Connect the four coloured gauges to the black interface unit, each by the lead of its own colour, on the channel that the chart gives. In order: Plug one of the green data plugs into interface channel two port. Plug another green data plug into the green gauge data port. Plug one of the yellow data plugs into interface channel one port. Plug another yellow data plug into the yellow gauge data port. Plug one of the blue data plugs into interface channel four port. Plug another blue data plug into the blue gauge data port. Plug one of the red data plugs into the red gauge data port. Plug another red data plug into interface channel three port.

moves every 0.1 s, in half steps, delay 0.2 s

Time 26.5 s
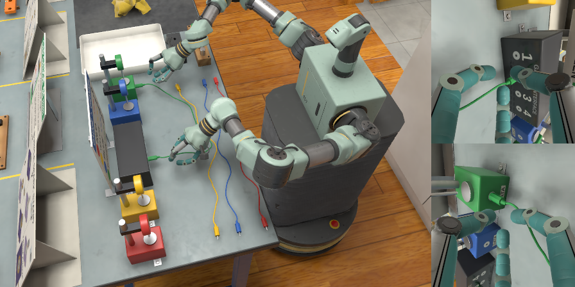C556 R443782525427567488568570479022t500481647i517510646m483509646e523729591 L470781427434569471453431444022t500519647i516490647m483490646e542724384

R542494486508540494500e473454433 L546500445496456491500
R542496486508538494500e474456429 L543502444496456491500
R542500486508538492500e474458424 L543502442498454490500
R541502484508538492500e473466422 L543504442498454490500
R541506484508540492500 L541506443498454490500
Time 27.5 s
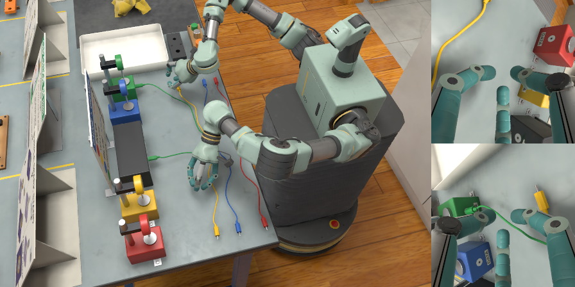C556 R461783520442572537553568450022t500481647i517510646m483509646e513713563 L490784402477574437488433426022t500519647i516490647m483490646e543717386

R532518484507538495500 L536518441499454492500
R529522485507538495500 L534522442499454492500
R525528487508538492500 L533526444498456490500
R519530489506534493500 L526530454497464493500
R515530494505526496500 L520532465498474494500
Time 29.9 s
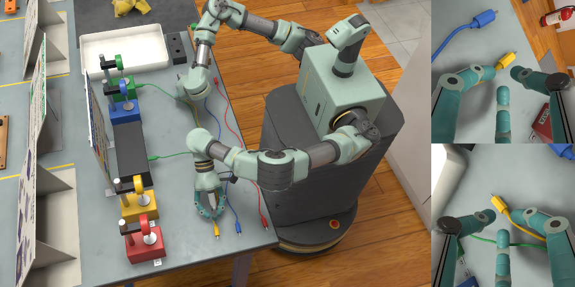C556 R469794518470572562532569435022t500481647i517510646m483509646e505718540 L501794382516572433517431430022t500519647i516490647m483490646e543723382

R488528518500506500500 L508526477500508500500
R494520511 L505522487
R500510504
R502502504
hold
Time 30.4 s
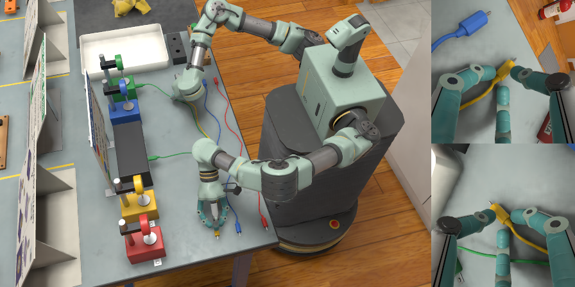C556 R466800522473572564529569434022t500481647i517510646m483509646e504723543 L503800376512572431512431429022t500519647i516490647m483490646e545727376

Rt500506499i496498500m504498500 Lt500495500i495503499m503502500
hold
Rt500505500m504498500 Lt500495500i495503499m504502500
Rt500504500i496498500m504498500 Lt500495500i496503500m504502500
Rt500504500i496498500m504498500 Lt500495500i496502500m504502500
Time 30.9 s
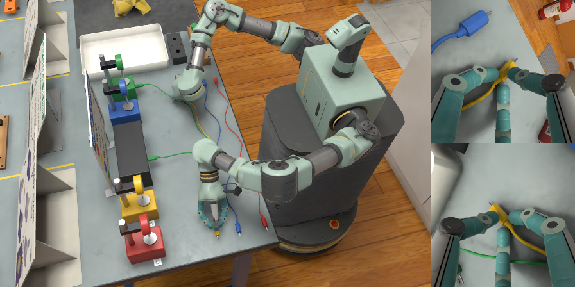C556 R466800523473572564528569434014t500486646i514508646m486508646e504723543 L503800376512572431513431429015t500515647i512493646m486492646e545727376

Rt500505500i496498500m504498500 Lt500495500i496502500m504502500
Rt500504500i496497500m504497500 Lt500495500i496502500m504502500
Rt500504498i495497497m505497497 Lt500495500i499500500m500501500
Rt500506497i492495496m509495496 Lt500495497i493504496m507504496
Rt500506497i492495496
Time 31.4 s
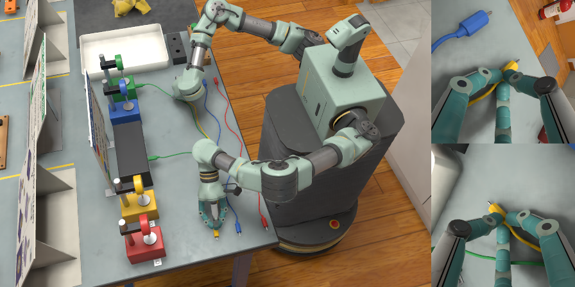C556 R466800523473572564528569434006t500490647i511506647m490506647e504723543 L503800376512572432513431429004t500508647i509495647m490494647e545727376

Lt500494497i491505496m509504496
Lm507504497
Rm506497496 Lt500494497i492504495m508504496
Lt500495497i493504496m507503497
Lt500494497i492504495m507504496
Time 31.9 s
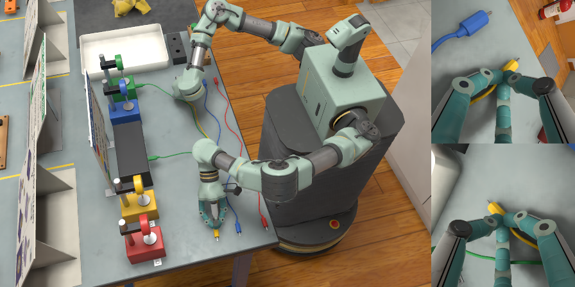C556 R466800523473572564528569434000t500493646i508503646m493504646e504723543 L503800376512572431513431429000t500506647i507496647m492496646e545727376

Lt500493497i491505495m508504496
R499496498 L500494500t500492496i490505494m509505495
R494486492501498502500 L493484499500502500500i489506493m511505494
R490472478499494503500 L485472500501508502500t500491495i488507493m512506493
R490460456497482503500t500505497i493497496m507496496 L480462504502524506500t500490495i487508492
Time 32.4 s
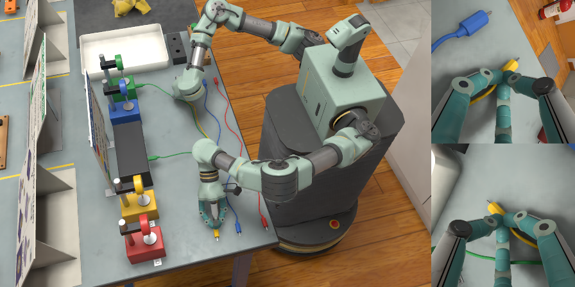C556 R466800522473572564528569434000t500493646i508503646m493504646e504723543 L503799376512572432513431429000t500506646i507496646m492496646e545727376

R494454435493470505500t500506497i492496495m508496495 L480460509501536508500t500490494i486508491m514507492
R500454415493460505500t500507497i491496495m509495495 L481462512502544510500t500489494i485509490m515508491
R504458403492456508500t500507496i490495494m510494494 L480464515502546510500t500488493i484509489m516508490
R507464395492454508500t500508496i488494493m511494493 L478468520504546509500i483510488m516509489
R510470391491454508500t500509495i487494492m513493492 L477468523504546509500t500487492i482510487m517509488
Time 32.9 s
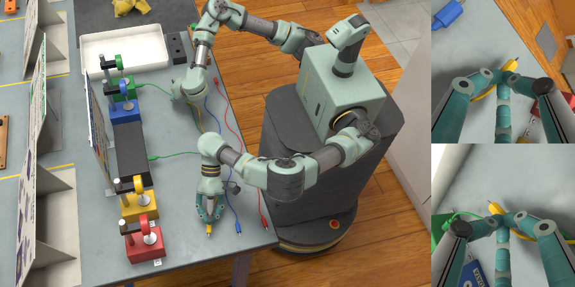C556 R463793512462573557536568437000t500494646i508504646m493504646e505718539 L498793377497573431502431427000t500505646i507496647m492496646e549722374

R512476392492454506500t500509495i486493492 L479472527504546509500t500486491i481511486m518510487
R515478393492454506500t500510495i485493491m515492491 L479472527502546510500t500485491i480511485m519510486
R515480393492452508500t500511494i484492490m516491490 L478476529502546510500t500485491i479512485m520511486
R515482393491452508500i483492489m517491489 L476480530502546510500t500484490i478512483m521511484
R514486391491452508500t500513493i482491488m518490488 L477484532504546509500i477513483m522512484
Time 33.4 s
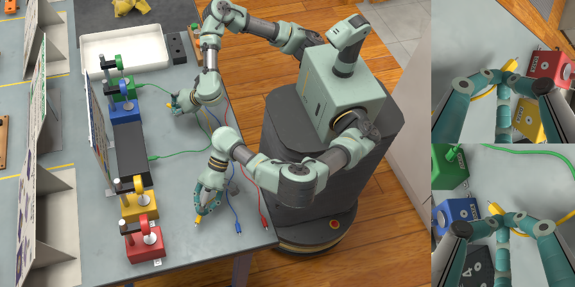C556 R465786486441573534555567450000t500494645i508503646m493504646e506715531 L492786383466573441480433429000t500505646i507496646m492496646e555720369

R512488392490454507500t500513492i481490487m519489487 L477486532504546509500t500483489i476513482m523512483
R512492392492454506500t500514492i480490486m520489486 L474490531504546509500t500482488i475514480m524513481
R512494392492454506500t500515491i479489485m521488485 L472494532502546510500t500481488m525513481
R512496392492454508500t500516490i478489484m522488484 L471498530502548510500t500481487i473515478m526514479
R508500392491452508500i477488483m523487483 L471502528502548510500t500480487
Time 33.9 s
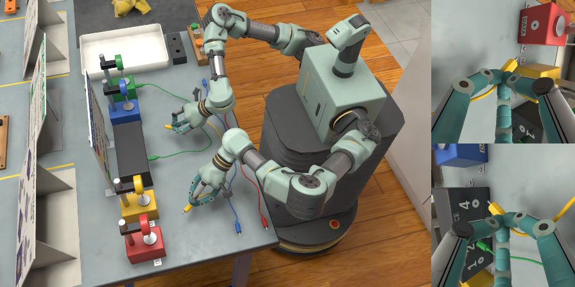C556 R467784461430571506566568467000t500495645i508503646m493504646e506716524 L485784390444571458461432438000t500505645i507496646m492497646e560722362

R506504393491452508500t500517489i476488482m523487482 L470510522504546509500t500479486i472516476m527514478
R499512398492454506500i475487481m524486481e489544474 L468516516505546511500t500479485i471516475m528515476
R491520408492458506500t500518488i474487480m525486480e487550480 L467522510505546511500t500478485i470517474m529515476
R482528427493464505500t500519487i474486479m526485479e486554487 L468522503502544510500t500478484i470517473m530516474
R475528452493472505500t500520487i473486478m527485478e484554494 L469522498501536508500t500477484i469518472
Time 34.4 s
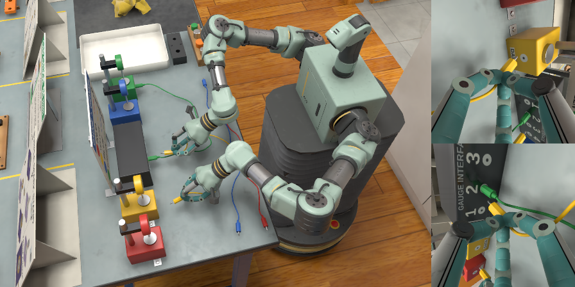C556 R468785439429567480570570485000t500495645i508503646m493504646e505722517 L478785395429568480447431451000t500504645i507496646m492497646e566730355

R473522477495482504500t500520486i472486477m528484477 L473518499502526506500t500476483i468518471m531516473
R482512493t500521486i471485476m528484476 L485510500502514504500t500476482i467519469m532517471
Rt500521485i470485475m529484475 Lt500475481i467519468m533517470
R501498502t500522484i470484474m530483473 Li466519467m533518469
Rt500523483i469484472m531483472 Lt500474480
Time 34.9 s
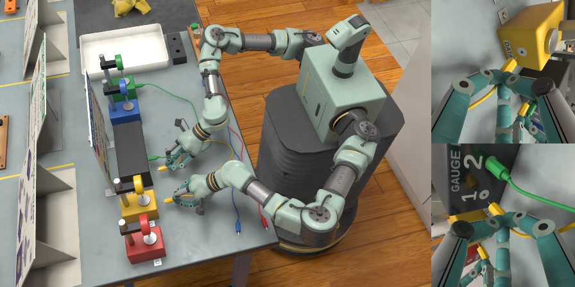C556 R463790427432564464570571496000t500496645i508503646m493504646e502731516 L472790395423564500440428464000t500504645i507496646m492497646e569739351

Ri468484471m531482471
Rt500524482i467483470m532482470 L501498502i466520467
Ri467483469m533481469
Rt500525481i466482468m533481468
R502496504 L502498504
hold
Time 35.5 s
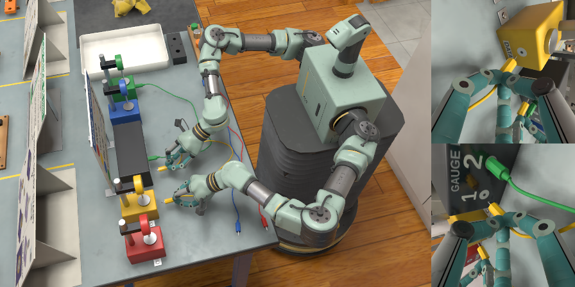C556 R463791427432564464570572496000t500496645i508503646m493504646e502731516 L472790395423564500441428464000t500504645i507496646m492497646e570739350

hold
L502496504
hold
hold
R500498500499510503500 L496496502499500503500
R497498497498520505500 L493496503499502507500
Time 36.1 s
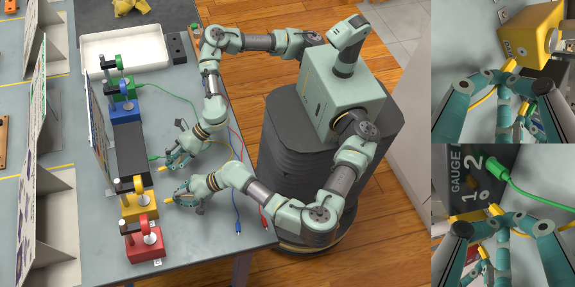C556 R463790427432564464570572496000t500496645i508502646m493504646e502731516 L472791395423564500440428464000t500504645i507496646m492497646e569739351

R496500495499522507500 L492498501499502507500
R497498497 L496498502
L501496502499500503500
hold
hold
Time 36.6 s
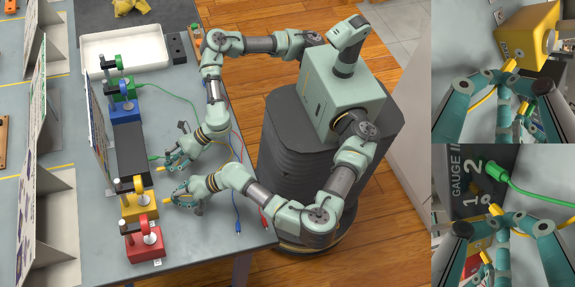C556 R462791427427562471567574488000t500496645i508502646m493504646e504731511 L470791395421561500443426465000t500504645i507496646m492497646e569740350

L501496502
R501498502 L498496501
R496498500 L495496498
R491498500 L490496498
R487496499 L488498498e490498507
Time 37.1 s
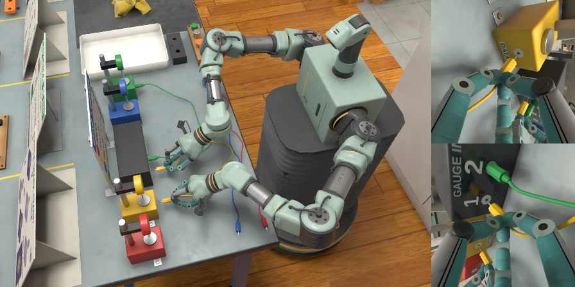C556 R462791427427562471567574488000t500496645i508502646m493504646e504731511 L470790395421561500443426465000t500504645i507496646m492497646e569740350

R487496499 L487498499e490496507
R487496499 L484496498
R488498498 L486496497
Lt500475481
L493496499499500503500
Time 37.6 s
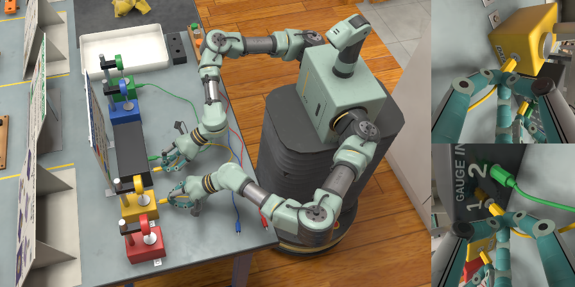C556 R459791426427562471567574489000t500496645i508503646m493504646e503732510 L467791394421561500443426465000t500504645i507496646m492497646e568740351

L496498500
hold
hold
R492498501 L493496499
R485498500 L486498497
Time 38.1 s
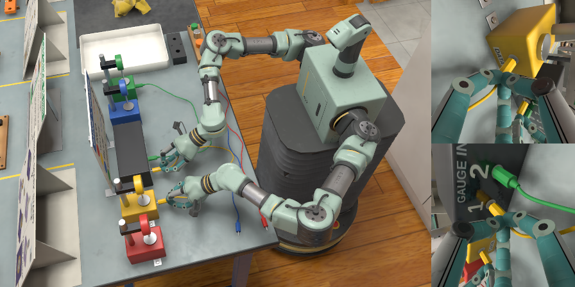C556 R458791426427562471567574489000t500496644i508503646m494504646e503733510 L466790394421561500443426465000t500503645i507496646m492497646e567740352

R478498499 L478498494
R473498499 L475498493m534518468
R474498500 L475498491
R477498503 L482500495
R491500504 L492496497
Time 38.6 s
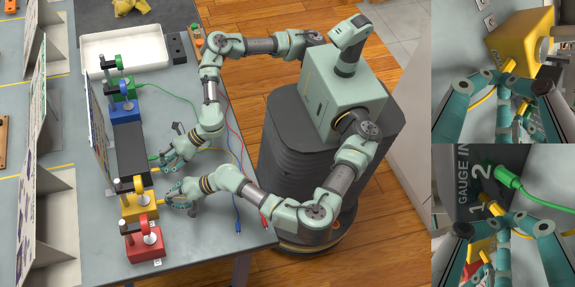C556 R457790425427562471567573489000t500497644i508503646m494505646e503734510 L465790394421561500443426465000t500503645i507495646m492496646e566740352

R498500505 L498498501
R502500504 L501498502
R504498505 L503496503
R504498505 L503496503
hold
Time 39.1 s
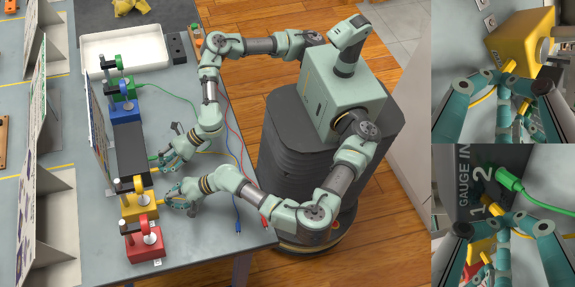C556 R457791425427562471567573489000t500497644i508503646m494505646e503734510 L465791393421561500443426465000t500503645i507495646m492497646e566741352

hold
R502498504t500524482i466482468 Li466520467m533518469
Rt500515489i474487479m524485479 L499496503t500484488i475515478m525513479
R502496504t500498498i492498494m506496494 L501496502t500502498i493505493m507503494
R504494505t500486502i507506500m492504500 L503492503t500514502i508496500m493495500
R515480509t500487502i509507501m489506501 L513480505t500514502i511494501m491493501
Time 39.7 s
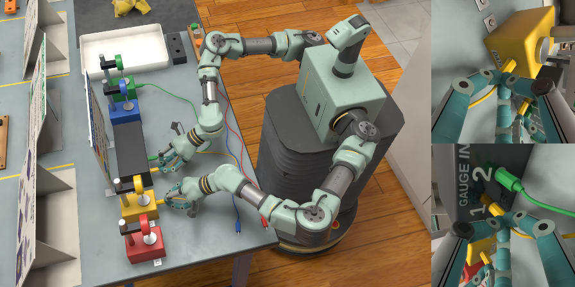C556 R457791425427561471567574489000t500496644i508503646m494504646e503733510 L465791394420560500443425465000t500503645i507496646m492497646e567741352

R527464517500504500500 L523468508499498498500i509494502m491493502
R542454536501516497500t500496501m495503501 L536460508498488496500i505497501m495497502e504466505
R551454557504530494500 L545460509498476494500e498452512
R556464580505540491500 L556466508497466493500e489450520
R556474594507546491500 L560472507498462490500m501500500
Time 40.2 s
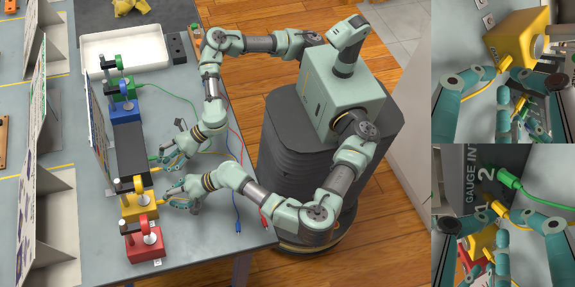C556 R460786428426562473566574487021t500482646i516509646m483509646e504729511 L468787394421561498443426464022t500518646i516491647m483490647e568738352

R552484604507548491500 L563478503497460488500
R548490606507548491500 L562486502497458488500
R545494609507548491500 L564490501495458489500
R543496610507548491500e513466516 L563494499495458489500
R541500611507548491500 L564496496495460489500
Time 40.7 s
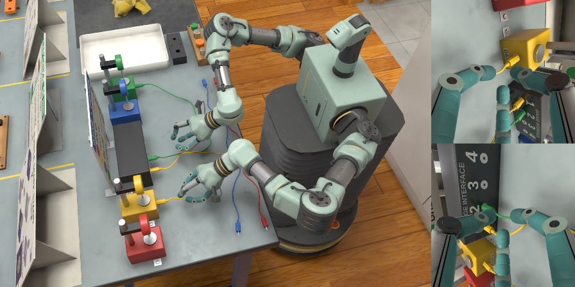C556 R472781448426567499564570469022t500481647i517509647m483509646e508717514 L480781394429566477450429451022t500519647i516490647m484490647e567727356

R541502609507548491500 L564498496495460489500
R539504610507548491500 L565502494495460489500
R537506610509548490500 L563504495496458491500
R535508611509548490500 L562508493498458490500
R535512611507548491500 L560508494498458490500
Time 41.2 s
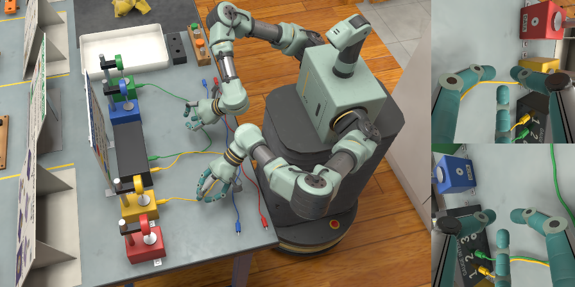C556 R480782472435571527554568451022t500481647i517509647m483509646e510710519 L494781392444570455462430439022t500519647i516490647m484490647e563719362

R533514612507548491500 L560510494497460488500
R532514610507548491500 L560512494495460489500
R531516611507548491500 L560516492495460489500
R530520609507548491500 L557520491495458489500
R528524605507546491500 L554524490497458488500
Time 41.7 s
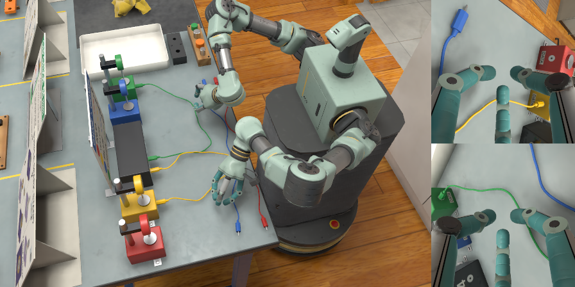C556 R488785497455573551539568437022t500481647i517509647m483509646e509710529 L508784390466572440477431431022t500519647i516490647m484490647e558715368

R524528596508542492500 L551528491498460490500
R520530576506534493500 L543532493499468492500
R515530555503524497500 L530534494498476494500
R509520531 L518524497498486496500
R506510513
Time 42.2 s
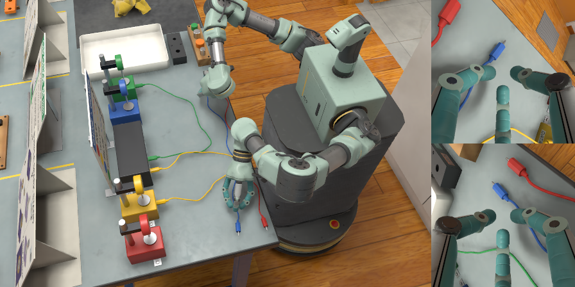C556 R494790517477572565523569431022t500481647i517509647m483509646e507715542 L519789388489572432491431428022t500519647i516490647m484490647e554717371

hold
hold
hold
hold
hold
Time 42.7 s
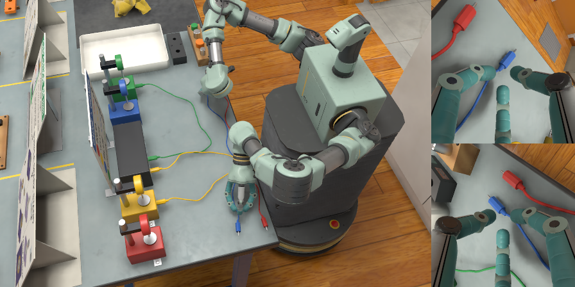C556 R495793522483572567518569430022t500481647i517509647m483509646e506717545 L522793387496572430496430428022t500519647i516490647m484490647e552720371

L502498499
R502498499
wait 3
R495502513502502499500 L499504487500496500500
R487510525 L495510474500490500500
R483518536 L493520464500486500500
